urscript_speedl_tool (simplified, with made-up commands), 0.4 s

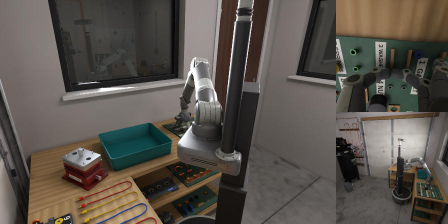R 135 727 1471, 0 100 1, -56 -1 83, 0, tips 0 -14 156, 30 111 168, 0 7 158, -30 108 169. Base. Camera 753, 0 35 94, 100 0 0

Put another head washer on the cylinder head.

speedl(in_tool([0.000, 0.002, -0.022, 0.00, 0.00, 0.00]), a=5)
rq_move(255)
set_thumb([0.000, 0.003, 0.002])
set_index([0.000, 0.000, 0.000])
set_middle([0.000, -0.005, -0.001])
set_ring([0.000, -0.007, 0.004])
set_base([0.000, 0.000, 0.000])
